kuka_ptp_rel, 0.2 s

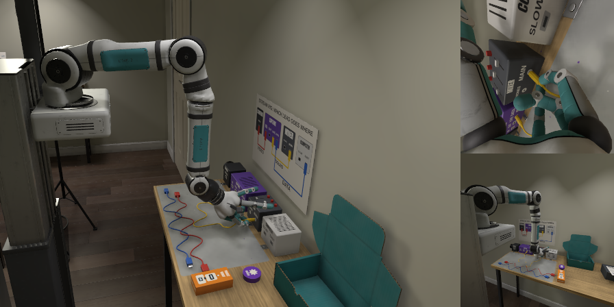R joints 18 75 106 -18 -49 -144, 606 -119 44, 74 1 -67, -54 59 -60, 89, tips 0 -124 124, 12 2 142, -12 -17 93, -1 12 142, -112 -36 130. Torso joints 947. Base. Camera 179 -1149 745, 30 88 -37, 95 -30 5

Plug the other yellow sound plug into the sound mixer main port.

PTP_REL {A1 -0.14, A2 -0.29, A3 -0.04, A4 0.05, A5 0.31, A6 0.14}
GRIP(73.6)
